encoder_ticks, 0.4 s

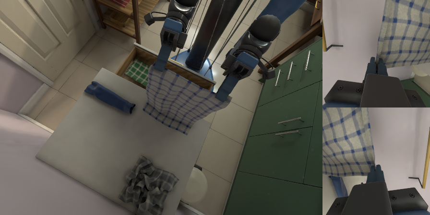R joints -18 24 133 -11 -88 -85, 610 -86 1131, 93 11 -35, 35 4 94, 3. L joints -14 23 135 -8 -89 -87, 609 116 1131, 93 -9 -35, -35 3 -94, 9. Torso joints 587. Base. Camera 845 3 1521, -30 -6 -95, -45 89 8
1842,2318,3561,1928,1049,1076,3,1888,2309,3580,1955,1040,1062,9,587,0,0,2048

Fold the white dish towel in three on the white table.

1837,2292,3575,1923,1058,1080,5,1884,2287,3594,1952,1041,1065,5,587,0,0,2048
